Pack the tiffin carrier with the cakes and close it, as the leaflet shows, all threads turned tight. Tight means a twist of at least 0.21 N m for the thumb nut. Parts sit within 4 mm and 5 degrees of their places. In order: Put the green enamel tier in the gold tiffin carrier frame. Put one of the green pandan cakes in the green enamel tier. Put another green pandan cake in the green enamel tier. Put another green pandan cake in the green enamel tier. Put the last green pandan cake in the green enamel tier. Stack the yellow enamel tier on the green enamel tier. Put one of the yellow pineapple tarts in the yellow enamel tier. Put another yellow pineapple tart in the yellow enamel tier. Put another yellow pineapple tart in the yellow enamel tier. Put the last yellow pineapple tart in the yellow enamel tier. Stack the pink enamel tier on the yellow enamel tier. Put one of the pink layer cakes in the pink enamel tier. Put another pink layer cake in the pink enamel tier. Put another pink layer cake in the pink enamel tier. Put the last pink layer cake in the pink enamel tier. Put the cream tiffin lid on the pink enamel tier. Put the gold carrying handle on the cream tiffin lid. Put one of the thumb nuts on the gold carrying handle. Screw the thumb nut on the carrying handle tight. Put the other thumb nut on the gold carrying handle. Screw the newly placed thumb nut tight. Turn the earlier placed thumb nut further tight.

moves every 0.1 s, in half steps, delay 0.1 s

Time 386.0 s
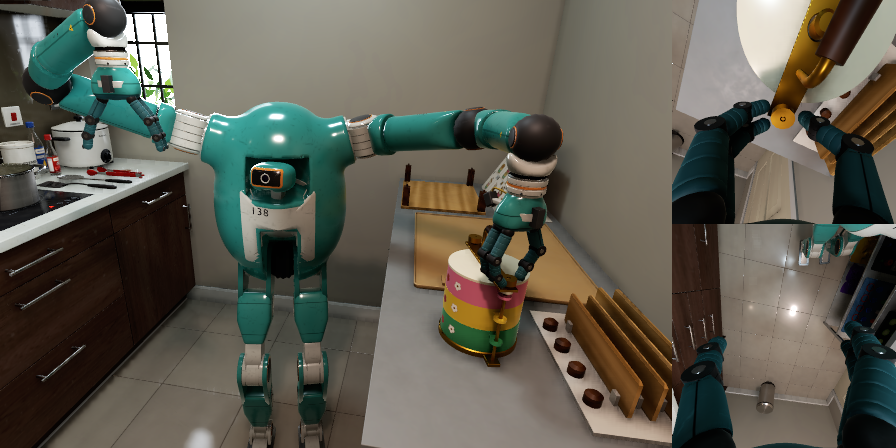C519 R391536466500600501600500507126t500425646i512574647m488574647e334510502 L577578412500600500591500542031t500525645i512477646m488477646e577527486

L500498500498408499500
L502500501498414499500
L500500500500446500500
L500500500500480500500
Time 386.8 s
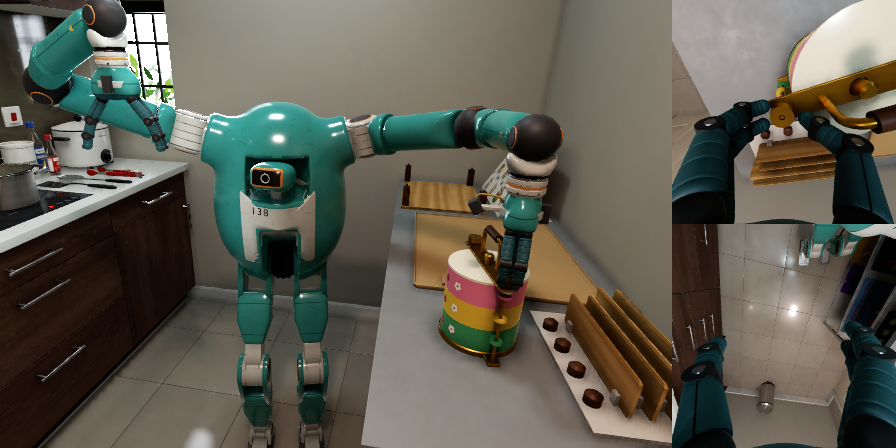C519 R391536466500600501600500507126t500425646i512574647m488574647e334510502 L577578412501600500536500593031t500525645i512477646m488477646e577526486

Lt500496500i500504500m500504500
Lt500496500i500504500m500504500
Lt500496500i500504500m500504500
Lt500498500i500502500m500502500
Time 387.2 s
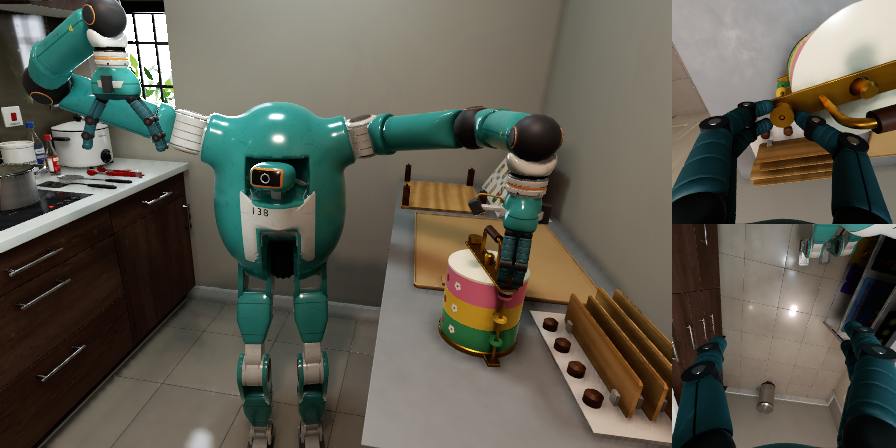C519 R391536466500600501600500507126t500425646i512574647m488574647e334510502 L577578412501600500536500593022t500520645i512481646m488481647e577526486

Lt500489496i500509497m500509497
Lt500481491i500515494m500516494
Lt500479490i500517493m500517493
Lt500479490i500518493m500518493
hold
Li500517494
Lm500517494
L500498500500508500500
L500500500500540500500
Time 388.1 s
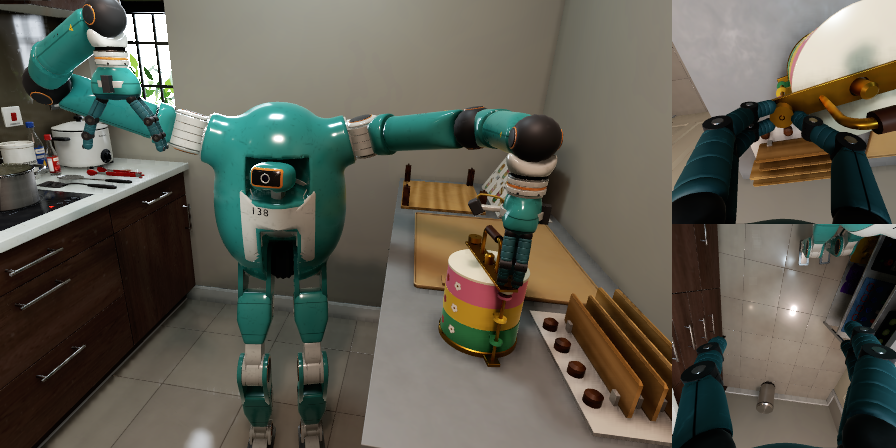C519 R391536466500600501600500507126t500425646i512574647m488574647e334510502 L577578412501600500536500593016t500517644i512484646m488483646e577526486

L500500500502576501500t500480491i500516494m500516494
L500500500502594501500t500481492i500515494m500515494
L499500502502596501500
L499498502500596500500t500480491i500516494m500516494
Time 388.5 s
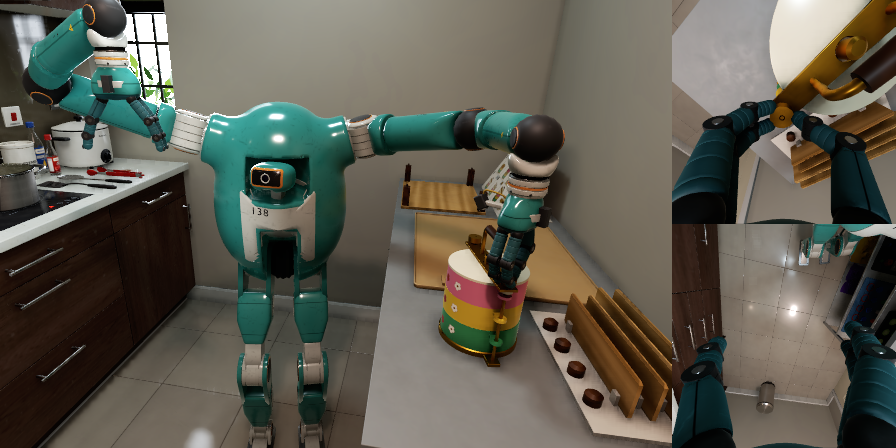C519 R391536466500600501600500507126t500425646i512574647m488574647e334510502 L578578412500600500581500559016t500517644i512484646m488483646e577527486

L497500501501596498500t500479490i500517493m500517493
L497500501501598498500t500477488i500518492m500519492
L498498503502590501500t500476488
L498498503502556501500
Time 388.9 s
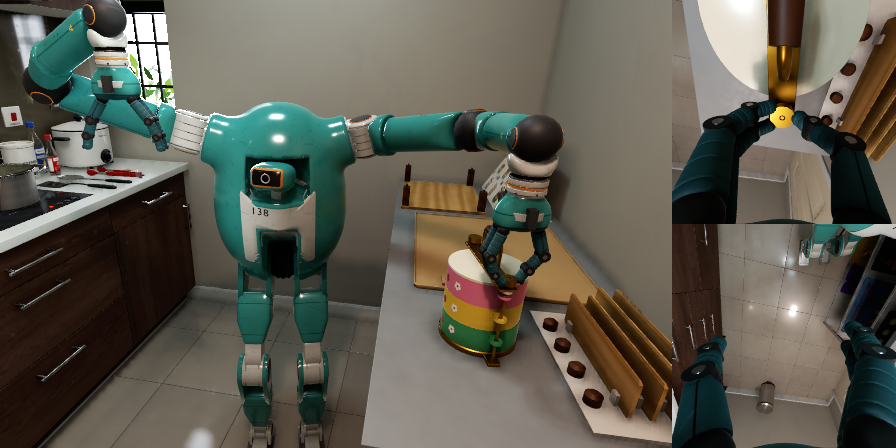C519 R391536466500600501600500507126t500425646i512574647m488574647e334510502 L578578411501600500600499492016t500517645i512484646m488484646e577528485

hold
hold
hold
L498498503500518500500
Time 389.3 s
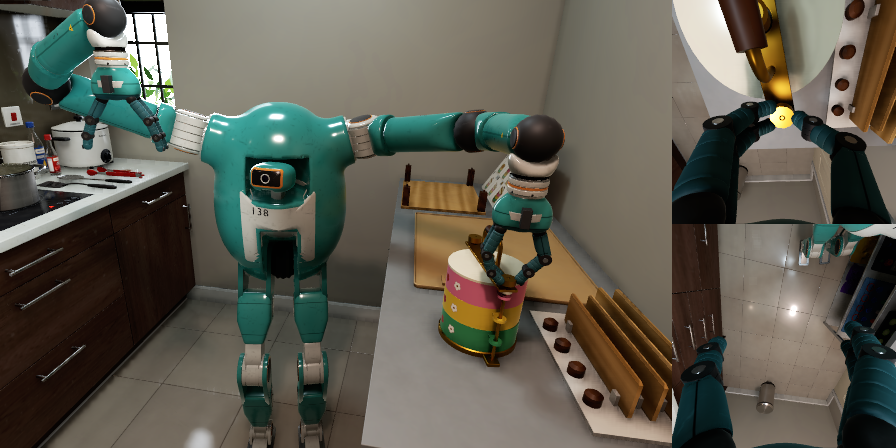C519 R391536466500600501600500507126t500425646i512574647m488574647e334510502 L577578411500600500597500475016t500517645i512484646m488484646e577528485

L498498503500534500500
L498498503501538498500
L500498504501536498500
L500498504500524500500
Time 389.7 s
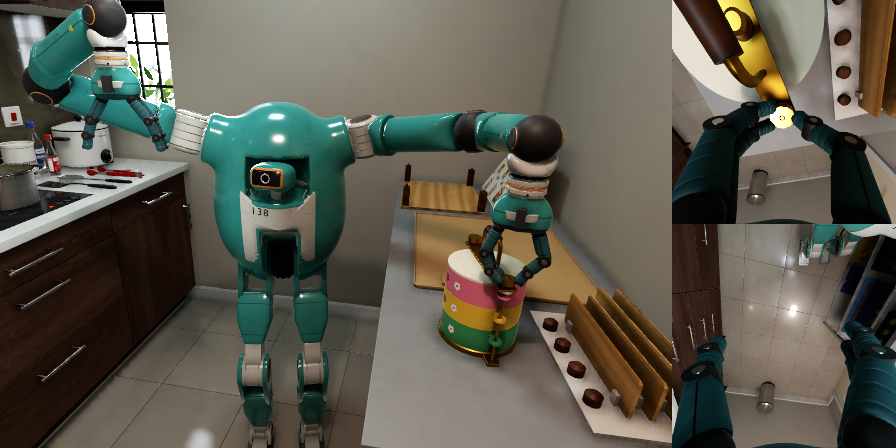C519 R391536466500600501600500507126t500425646i512574647m488574647e334510502 L577578411501600500589499454016t500517645i512484646m488484646e577528485

hold
hold
L500498504503518499500
L500498504503534499500
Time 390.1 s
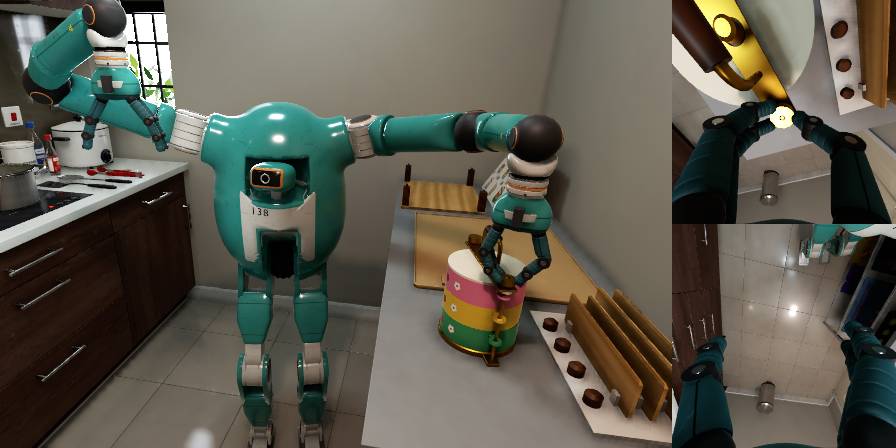C519 R391536466500600501600500507126t500425646i512574647m488574647e334510502 L577578411500600500584499447016t500517645i512484646m488484646e577528486

L500498504500538500500
L500498504500536500500
L500498504500524500500
hold
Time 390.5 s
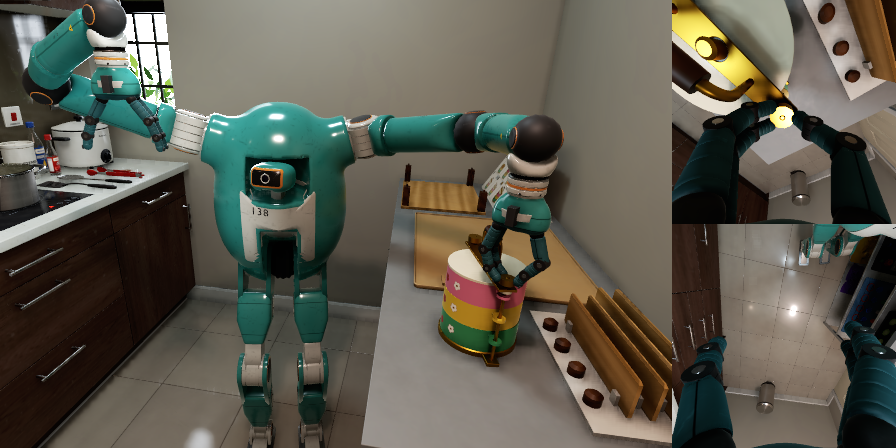C519 R391536466500600501600500507126t500425646i512574647m488574647e334510502 L577578411500600500568500427016t500517645i512484646m488484646e577529485

hold
L500500504501498498500t500482492i500514495m500514495
L500500504501492498500t500494498i500505499m500505499
L500500507502480501500t500501500i500499500m500499500
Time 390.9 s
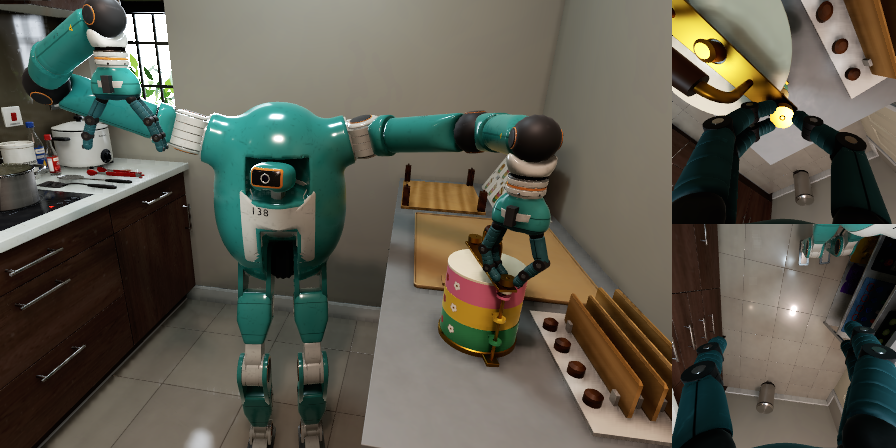C519 R391536466500600501600500507126t500425646i512574647m488574647e334510502 L577578411501600500568499427016t500517645i512484646m488484646e577529485

L500500507502464501500t500502500i500498500m500498500
L501500505500438500500t500502500i500496500m500496500e501492503
L501500503500414500500t500502499i500495500m500496500
L499500502500402500500t500502499m500496500
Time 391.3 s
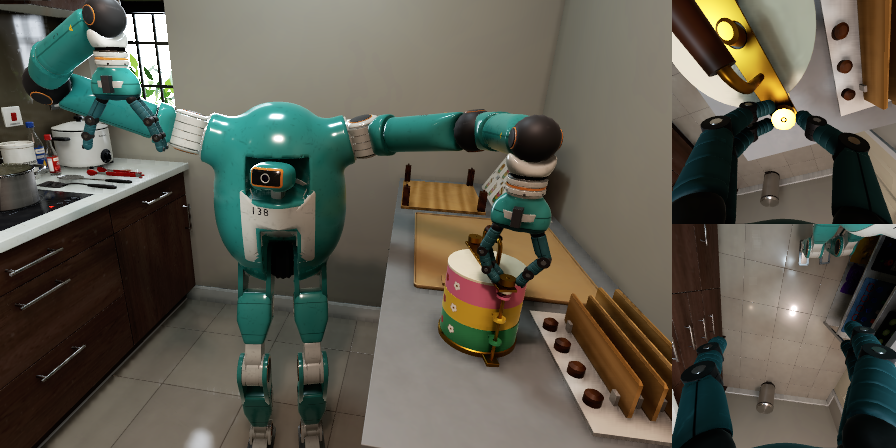C519 R391536466500600501600500507126t500425646i512574647m488574647e334510502 L577578412500600500589500455023t500522645i512482646m488481646e577528486

L500504500500400500500m500498500
L500500500498402499500t500501500i500498500m500498500
L500498500498402499500t500501501i500498500
L500498500500402500500t500501501
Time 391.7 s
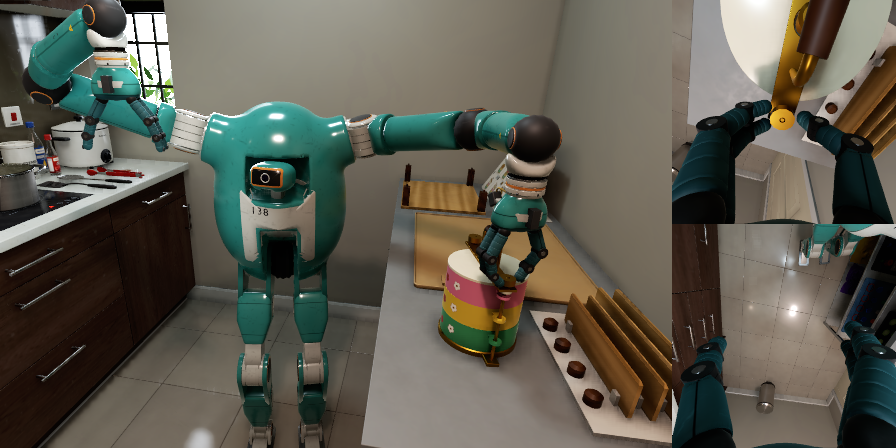C519 R391537466500600501600500507126t500425646i512574647m488574647e334510502 L577578412501600500596499528028t500523645i512478646m488478646e577527486

L500500500499400502500m500499500
L500500500500402500500t500501500
L500500500500408500500
L498498499498442499500
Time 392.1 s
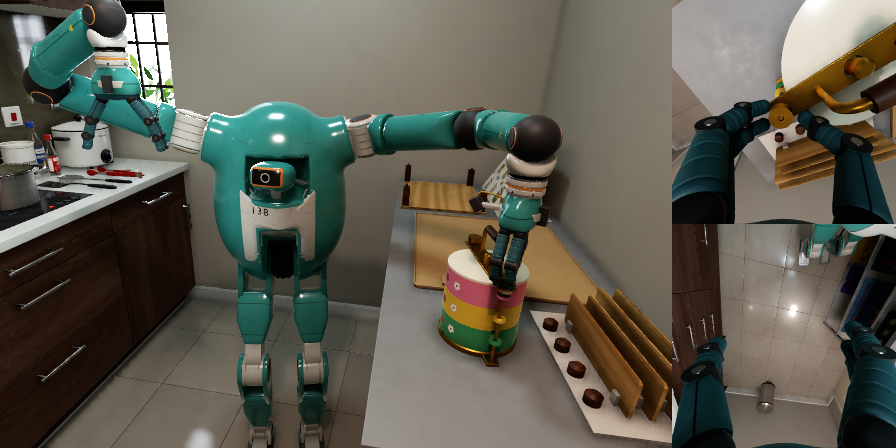C519 R391536466500600501600500507126t500425646i512574647m488574647e334510502 L577578412501600501552499585030t500524645i512477646m488477646e577527486

L500500500
L500500500500498500500
hold
Lt500496500i500503500m500504500
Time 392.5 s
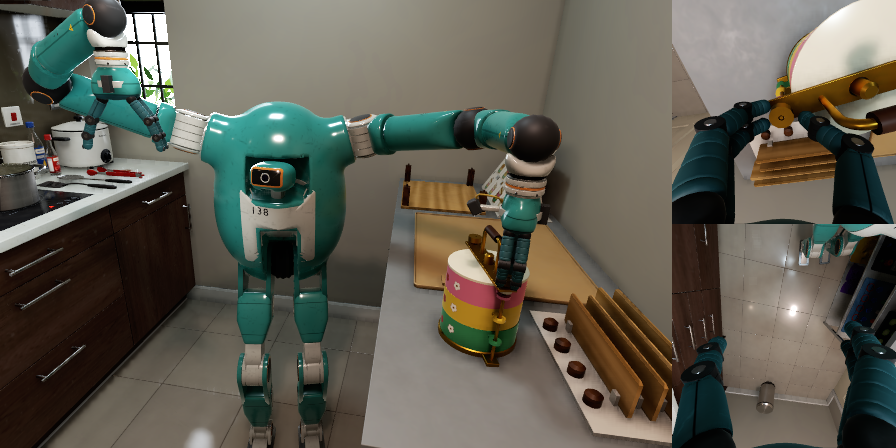C519 R391536466500600501600500507126t500425646i512574647m488574647e334510502 L577578412501600500537499593031t500525645i512477646m488477646e577527486

Li500504500
Lt500496500m500504500
Lt500496500i500504500m500505500
Lt500496500i500501500
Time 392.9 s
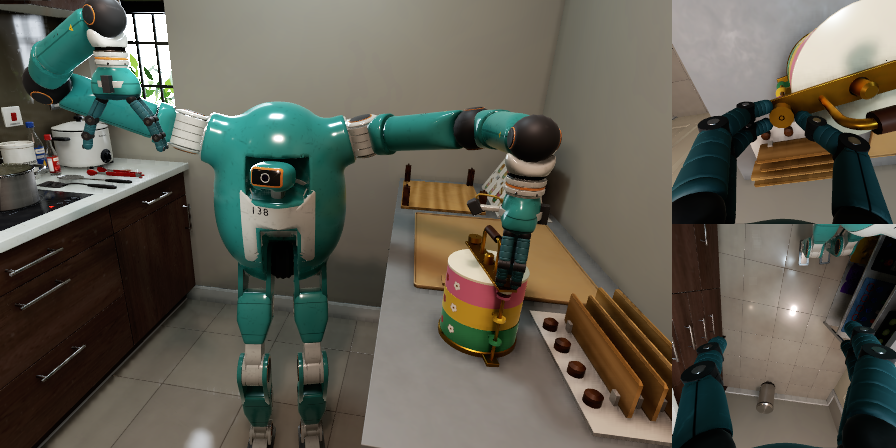C519 R391536466500600501600500507126t500425646i512574647m488574647e334510502 L577578412501600500537500593023t500521645i512480646m488480646e577527486

Lt500495498i500504499m500504499
Lt500483492i500513495m500513494
Lt500472485i500523490m500522490
Lt500470483i500525489m500525489
Lt500470483i500525489
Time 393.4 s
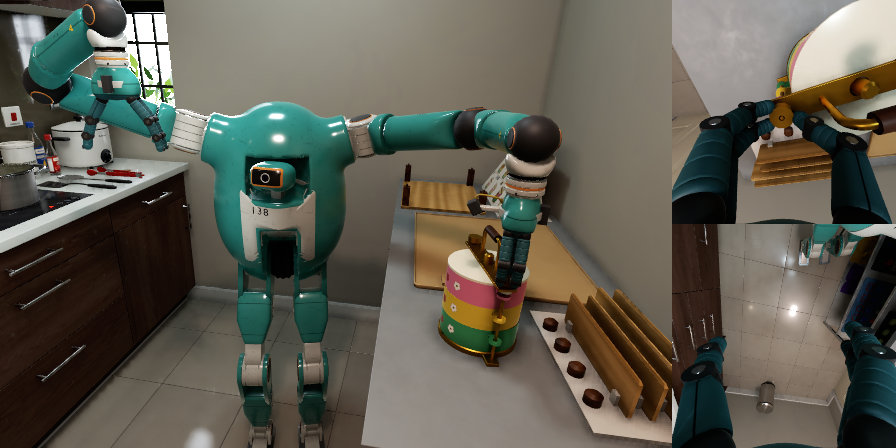C519 R391536466500600501600500507126t500425646i512574647m488574647e334510502 L577578412501600500537499593018t500517644i512482646m488483646e577527486

Lm500524489
hold
Lt500471484
hold
hold
L499496502
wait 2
L499496502500514500500
L499496502500532500500
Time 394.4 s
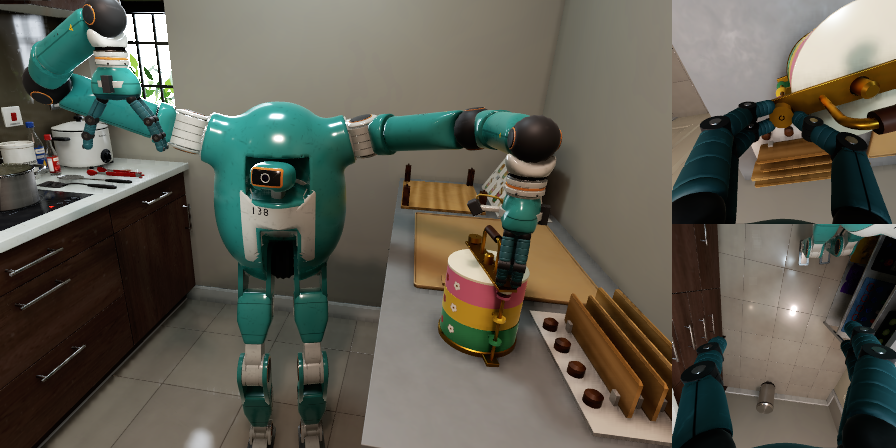C519 R391536466500600501600500507126t500425646i512574647m488574647e334510502 L577578412501600500537500593017t500517644i512482645m488483646e577527486

L500496500500538500500
L500496500500536500500
L497496501500522500500
hold
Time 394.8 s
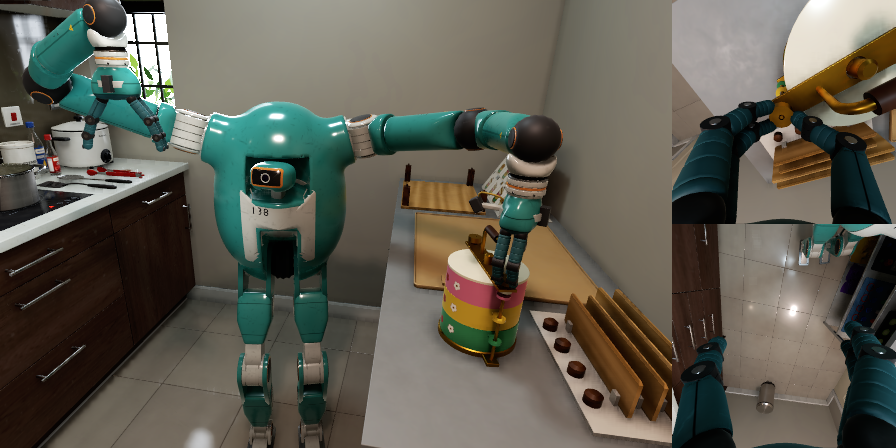C519 R391536466500600501600500507126t500425646i512574647m488574647e334510502 L577578412501600500559500581015t500516644i512482646m488485645e577527486

hold
L499496502500502500500
hold
hold
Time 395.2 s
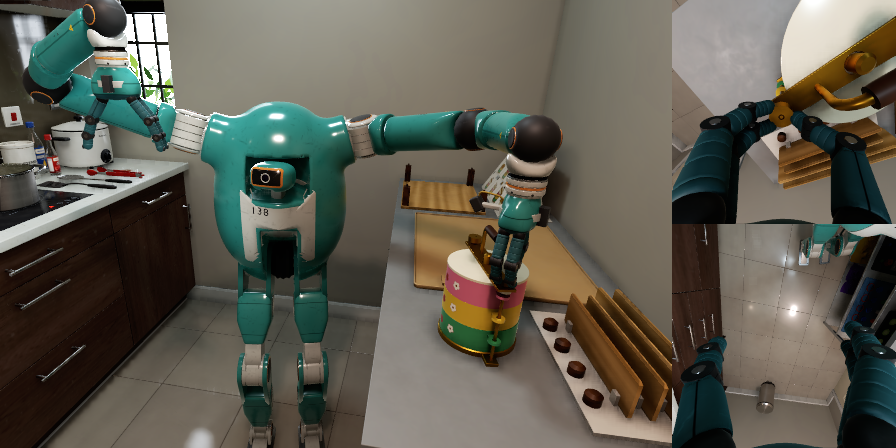C519 R391536466500600501600500507126t500425646i512574647m488574647e334510502 L577578412500600500562500578015t500516644i512482646m488485645e577527486

L499496502500518500500
L499496502500534500500
L499496502500540500500i500526488m500522490
L500498500501538498500
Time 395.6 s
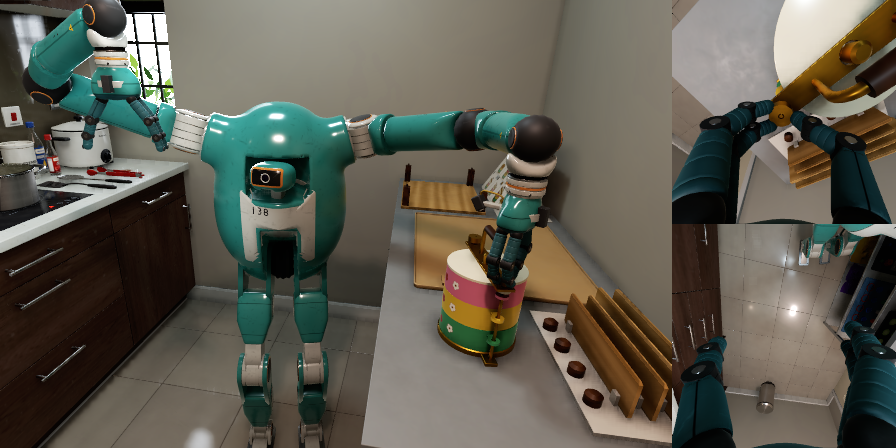C519 R391536466500600501600500507126t500425646i512574647m488574647e334510502 L577578412500600500573500568015t500516644i512481646m488485645e577527486

L502498501501524498500
hold
L501498503
L501498503500502500500
L501498503500506500500
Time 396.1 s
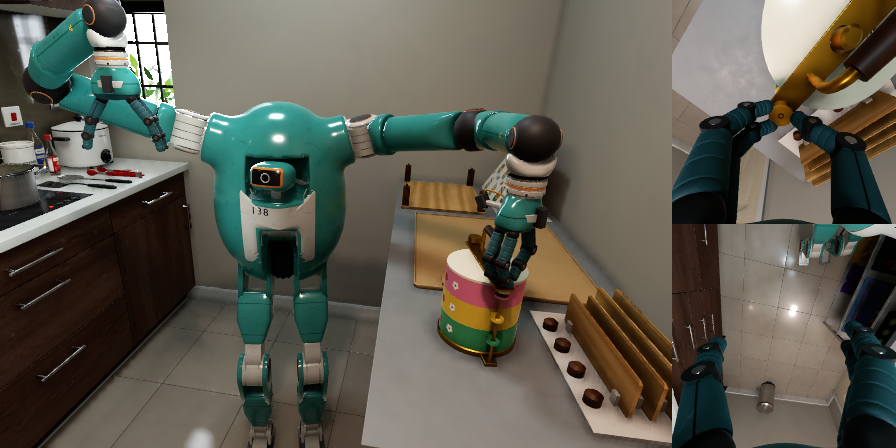C519 R391536466500600501600500507126t500425646i512574647m488574647e334510502 L577578411501600500582500557015t500516644i512481646m488486646e577527486

L501498503500518500500t500473485i500528487m500521490
L501498503500532500500
L501498503500540500500
L501498503501540498500
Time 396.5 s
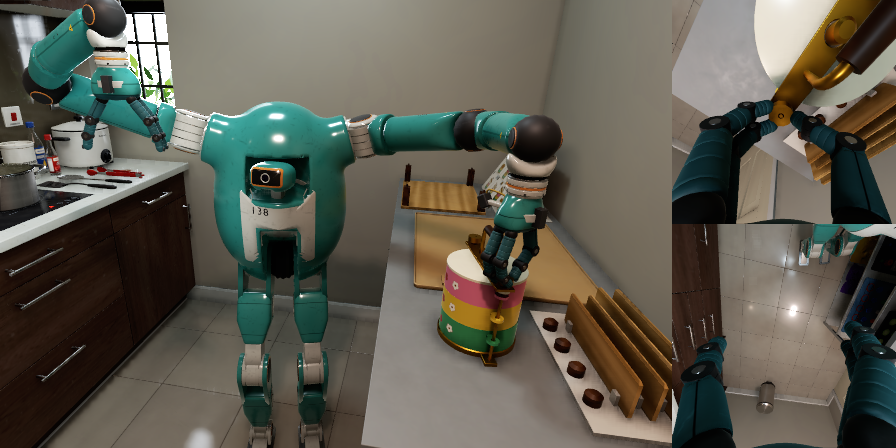C519 R391537466500600501600500507126t500425646i512574647m488574647e334510502 L577578411500600499588500547015t500516644i512481646m488486645e577528486

L501498503501526498500
hold
hold
L501498503500518500500
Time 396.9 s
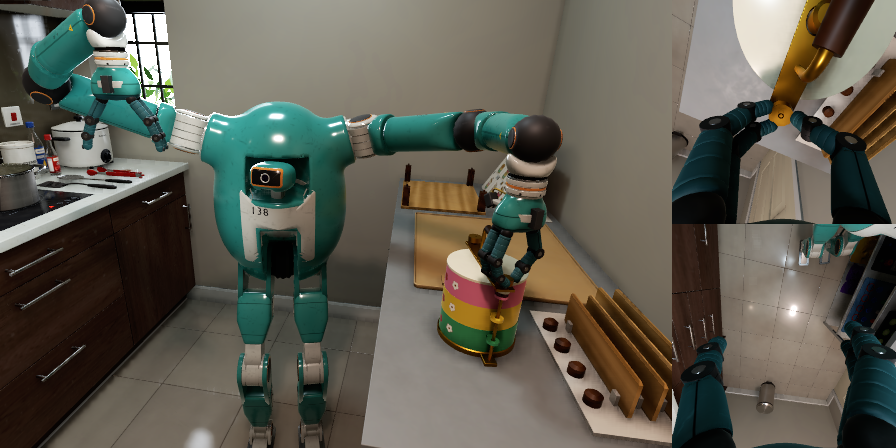C519 R391537466500600501600500507126t500425646i512574647m488574647e334510502 L577578411500600499595500531015t500516644i512481646m488486645e577528486

L501498503500534500500
L501498503500540500500
L501496503501540498500
L501496505501526498500t500473486i500529486m500519491
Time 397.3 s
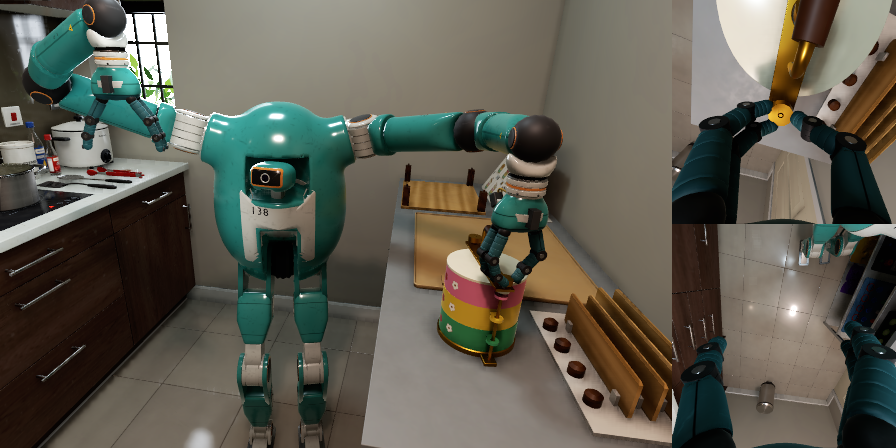C519 R391537466500600501600500507126t500425646i512574647m488574647e334510502 L577578411500600499599500512015t500516644i512480646m488487645e577528486

Lt500475487i500530486m500512494
L500502504502502501500t500478489m500508496
Lt500483492i500531485m500507497
Lt500485494i500530486m500506498
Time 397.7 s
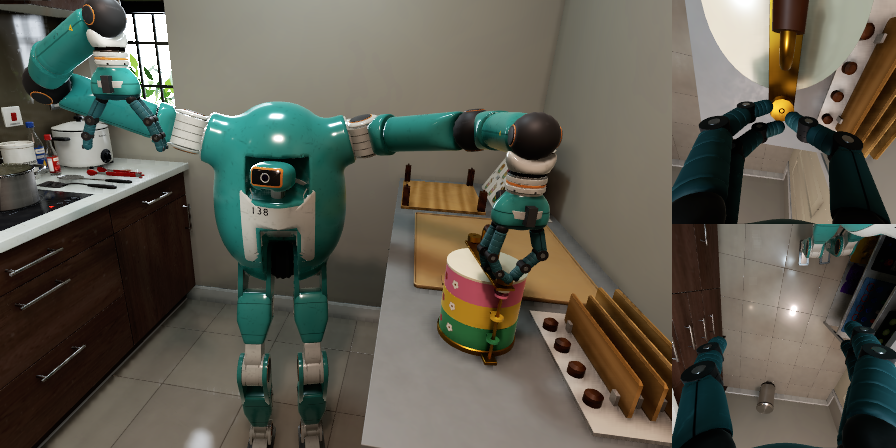C519 R391537466500600501600500507126t500425646i512574647m488574647e334510502 L577577411501600499600499501006t500510641i512480646m488494643e577528486

Lt500489496i500523491m500504499
L501506505t500496498i500508497m500501499
Lt500500499i500498500m500498499
Lt500502499i500497500m500497500
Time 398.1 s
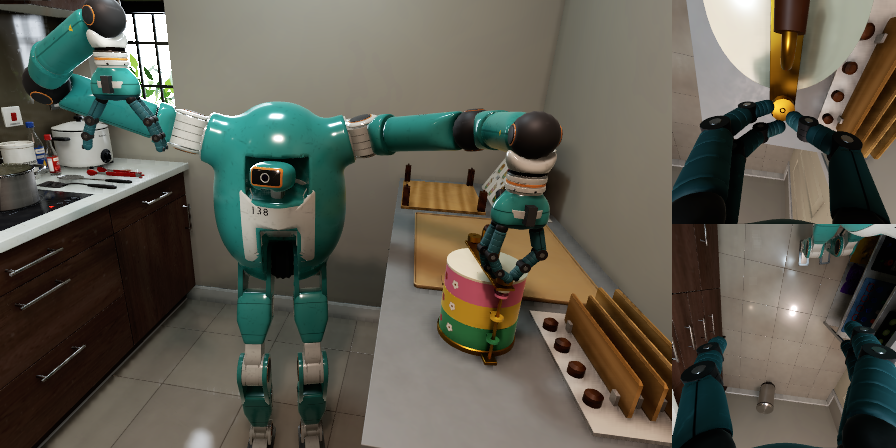C519 R391537466500600501600500507126t500425646i512574647m488574647e334510502 L577577411500600499600500501006t500511642i512481646m488495643e577528485

Lt500503500i500496500m500496500
Lt500505501i500496500m500494501
Lt500510503i500496500m500485503
Lt500514504i500499500m500482504
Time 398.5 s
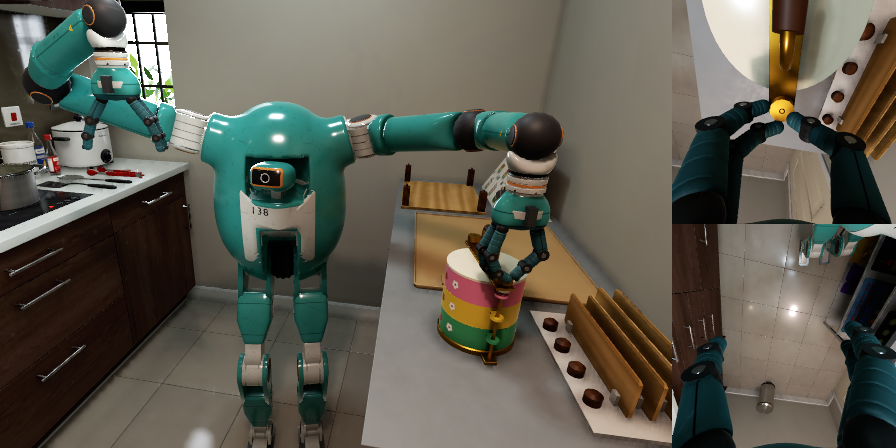C519 R391537466500600501600500507126t500425646i512574647m488574647e334510502 L577577411500600499600500501011t500512641i512476646m488492642e577528485

Lt500515504i500501500m500482504
Lt500508502m500487502
Lt500501501m500498501
L499500502500496500500m500503500
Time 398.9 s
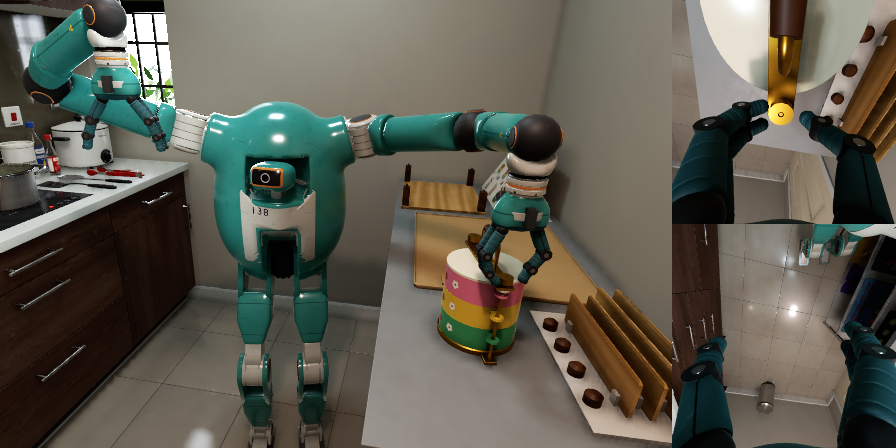C519 R391536466500600501600500507126t500425646i512574647m488574647e334510502 L577578412500600500600500501036t500527645i512476646m488473647e577528486

L496500502500490500500m500505500
L495502504500480500500e504492505
L495502504500466500500t500499500
L498500503500442500500
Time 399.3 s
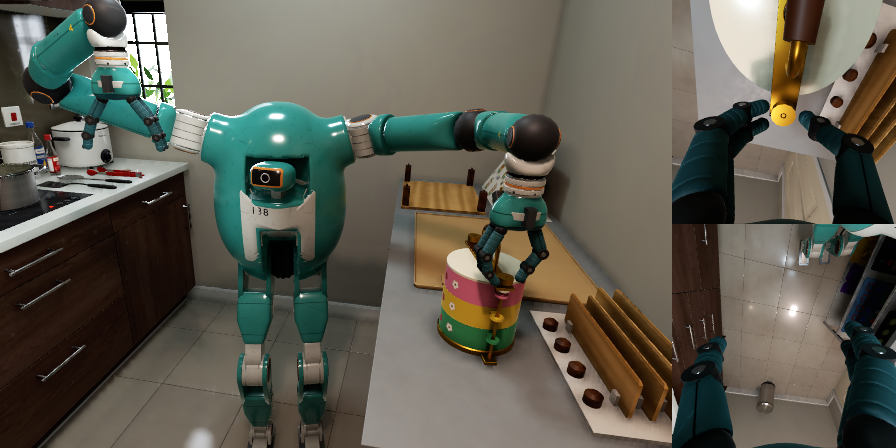C519 R391536466500600501600500507126t500425646i512574647m488574647e334510502 L576578412500600500600500509032t500525646i512476646m488476647e578527486

L500498500499422502500
L500500500500414500500
L500500500500412500500
L500500500500412500500
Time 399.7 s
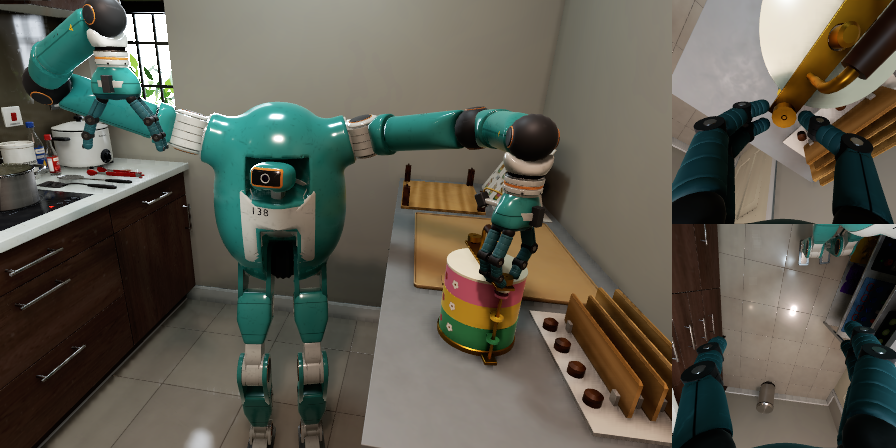C519 R391536466500600501600500507126t500425646i512574647m488574647e334510502 L576578412500600500581500558031t500525646i512476646m488477647e578527487

L500500500500418500500
L500500500500450500500
L500500500500482500500
hold
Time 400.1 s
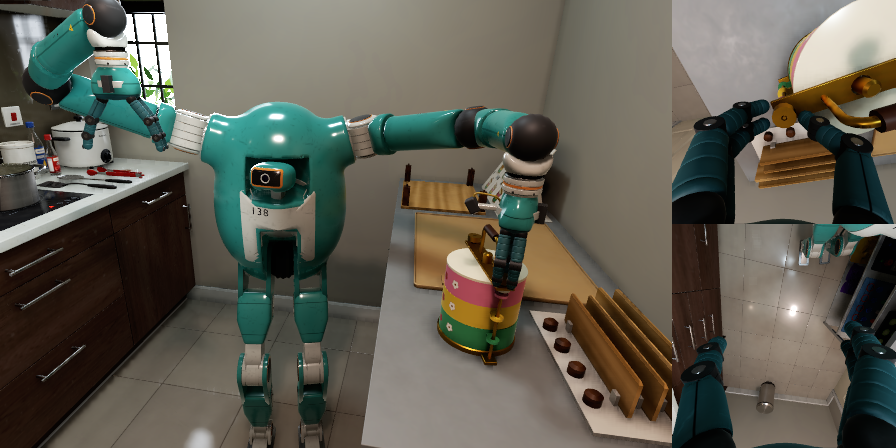C519 R391536466500600501600500507126t500425646i512574647m488574647e334510502 L576578412500600500539500592031t500525646i512476646m488477647e578526486

hold
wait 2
L500502500
hold
hold
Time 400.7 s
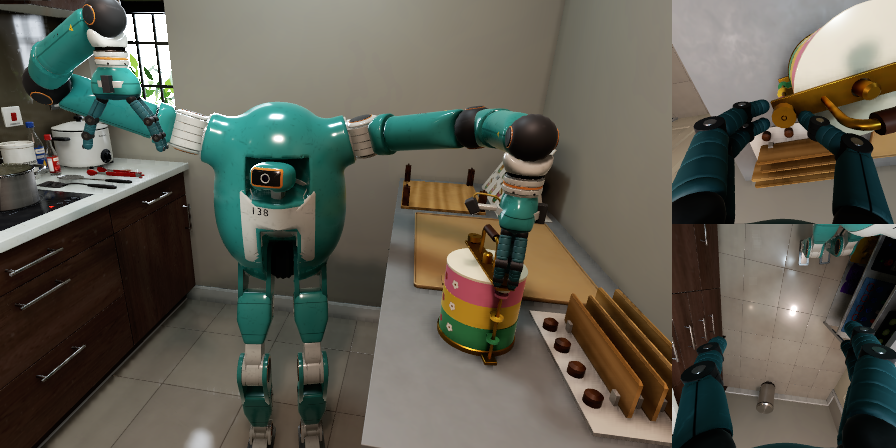C519 R391536466500600501600500507126t500425646i512574647m488574647e334510502 L576578412500600500538500593031t500525646i512476646m488477647e578526486

hold
Lt500495500i500505500m500505500
hold
Lt500495500i500505500m500505500
Lt500499500i500505500m500505500
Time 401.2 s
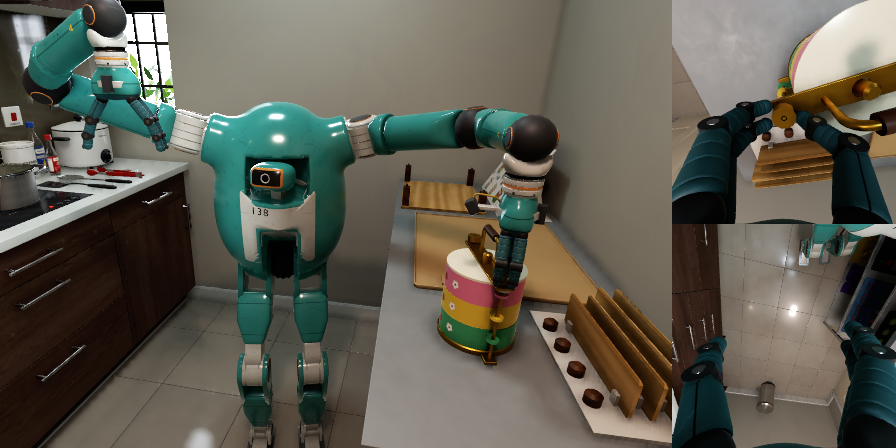C519 R391536466500600501600500507126t500425646i512574647m488574647e334510502 L576578412500600500538500593024t500521646i512480646m488480647e578526486

L501500498t500497499i500502499m500502499
Lt500486494i500509496m500510496
Lt500475488i500516493m500517492
L500500500t500470484i500520491m500521490
